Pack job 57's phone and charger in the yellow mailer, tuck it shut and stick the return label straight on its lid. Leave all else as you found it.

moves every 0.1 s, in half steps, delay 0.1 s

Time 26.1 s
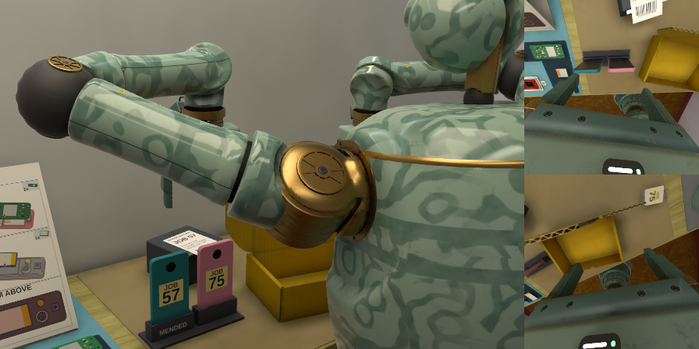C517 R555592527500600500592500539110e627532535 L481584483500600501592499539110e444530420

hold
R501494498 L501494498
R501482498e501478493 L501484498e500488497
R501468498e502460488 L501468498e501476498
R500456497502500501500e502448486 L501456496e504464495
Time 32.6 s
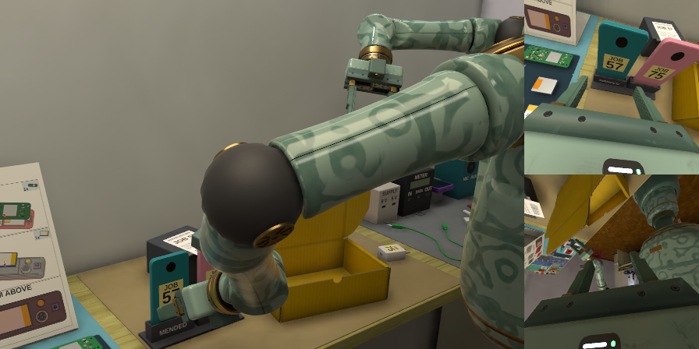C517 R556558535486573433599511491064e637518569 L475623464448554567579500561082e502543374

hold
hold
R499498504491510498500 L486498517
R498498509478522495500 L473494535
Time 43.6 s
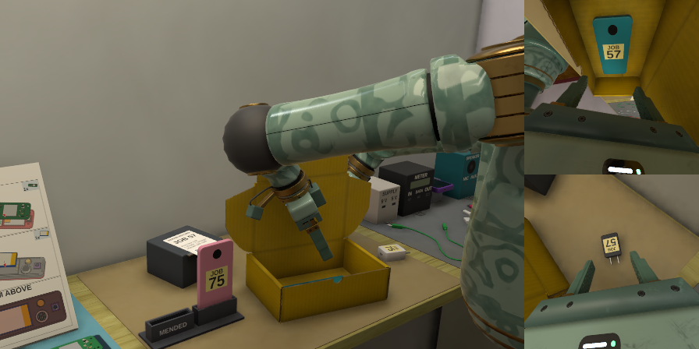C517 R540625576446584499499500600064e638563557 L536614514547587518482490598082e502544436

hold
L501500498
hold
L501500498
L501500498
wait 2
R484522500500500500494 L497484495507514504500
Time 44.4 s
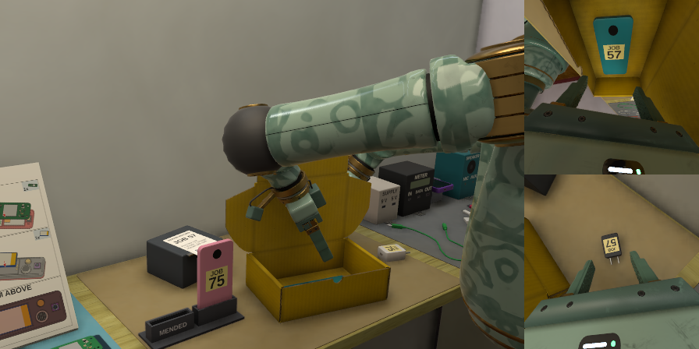C517 R540625576446584499499500600064e638563557 L536614514547587518482490598082e502544435

R469546500 L492468491513530506500
R464552499 L489464491515536505500
R469544500 L491468489513536506500
R474540499 L492470491513534506500
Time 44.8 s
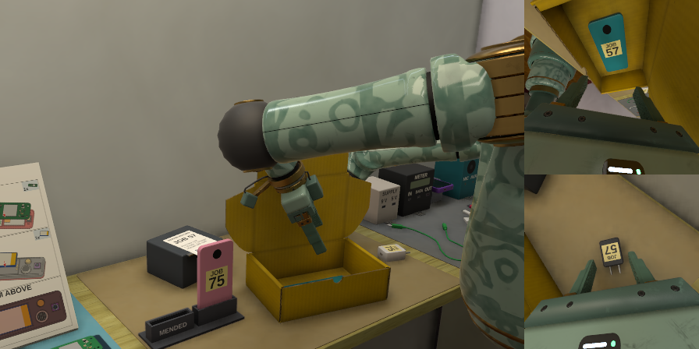C517 R533635576446584498498501600058e627566551 L534608512547587516506479598082e501542433

R477534499 L491472492513534506500
R486522498 L488476492513536506500
R496506499503500500468 L489478491513536506500
L491478492513534506500
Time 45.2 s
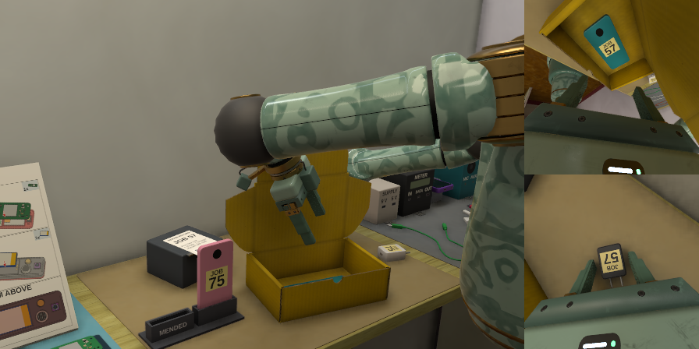C517 R530640576446584499498500600058e621567547 L531603510546588513532470590082e500540432

R503498500500500500500 L491478492513534506500
L489480491513536506500
R500494500 L487480491513536506500
R510462501 L487482494513534506500
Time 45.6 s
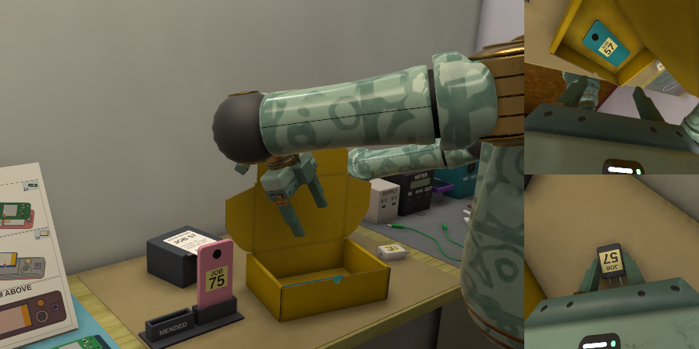C517 R530639576446584499498500600039e621567547 L529599509545589510553464577082e499539431

R520434501 L490484494513532506500
R518446500 L495488496507520504500
hold
L498500499
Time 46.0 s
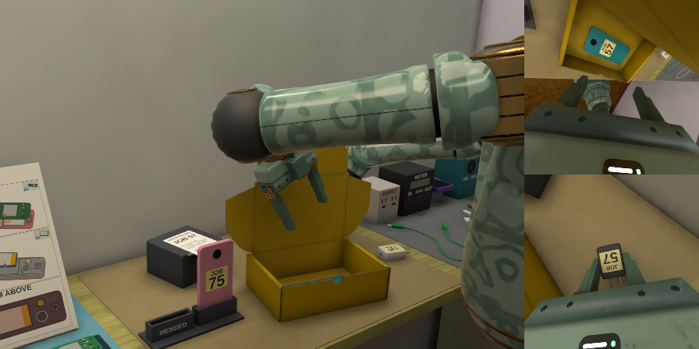C517 R533630576446584499498500600039e629565553 L528596508544589509567461563082e499539431

hold
hold
hold
L503498500
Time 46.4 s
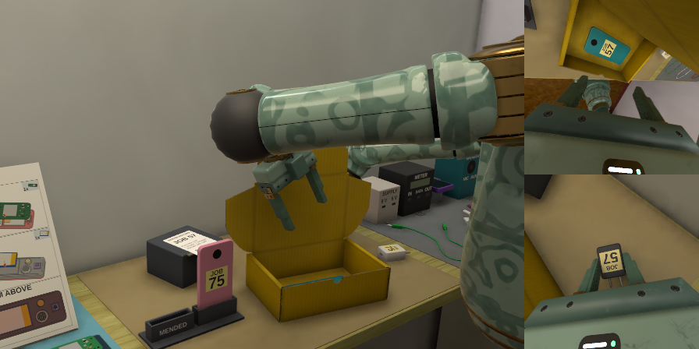C517 R533630576446584499498500600039e629565553 L527596508544589509567461563082e499539431

hold
hold
R542484494500498500500 L494492498506514502500
R584468485e604490539 L488484495512530505500
R603464478500496500500e619482539 L488480495515536507500
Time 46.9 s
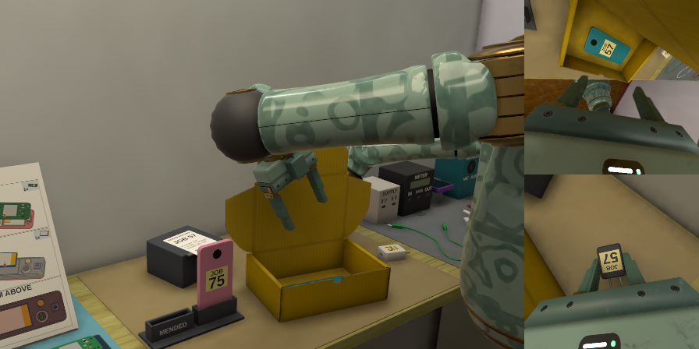C517 R539628576446584499498500600039e640564557 L526595508544590508572460557082e499538431

R601468471499492502500 L488482495515536507500
R597468467499490502500 L484486494513534506500
R593464461498490499500 L481484494513534506500
R590460453498490499500 L483484496513536506500
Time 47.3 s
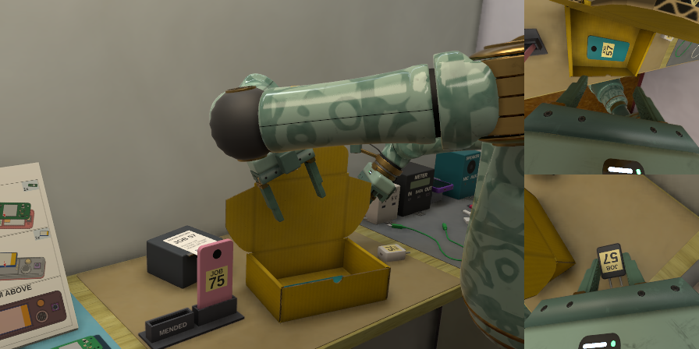C517 R560621570445584497493499600039e663559561 L523592507541591507586459532082e498538430

R585458444498488499500 L483484496515536507500
R570456431500484500500 L481484497515534507500
R549456418500482500500 L480484499513534506460
R518460408498480499500 L477484499513534506460
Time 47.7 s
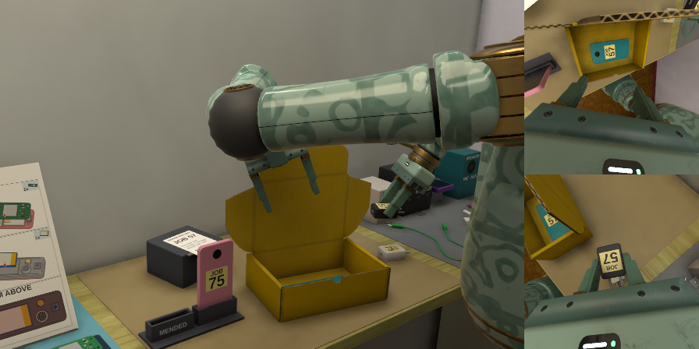C517 R576612557446584492484499599039e678551561 L519588506538592507592462503080e498537430

R489468402498480499500 L477486502513534506461
R459480407499480502500 L475486505513534506500
R436494414499482502500 L472484505513534506500
R425508425500486500500 L471484507513534506500
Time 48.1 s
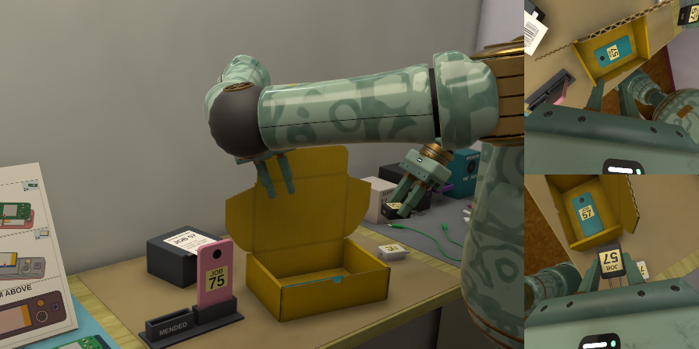C517 R572607537448584484470500595039e669556561 L514585507535593507591467476026e498537431

R420520434500488500500 L469486508513536506500
R417530443500490500500 L468488512515536507500
R417538450500492500500 L467490514515534507500
R420548458500494500500 L466494515513534506500
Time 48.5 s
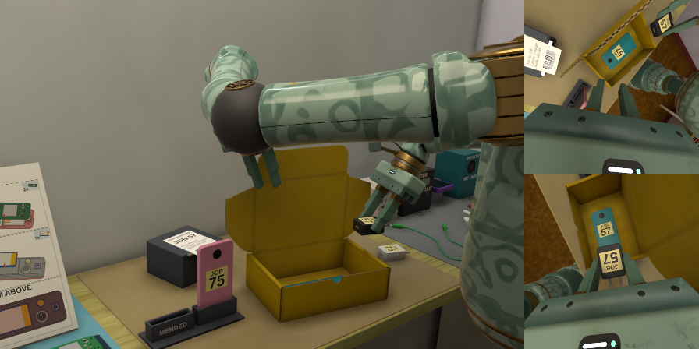C517 R554612523450584479462500592039e648566557 L507582509533594508583475449026e500536434

R425558465502494501500 L466496515513534506500
R443566475 L467500517515534507500
R460568485500498503500 L470504517515534507500
R480562493 L471506515513536509500
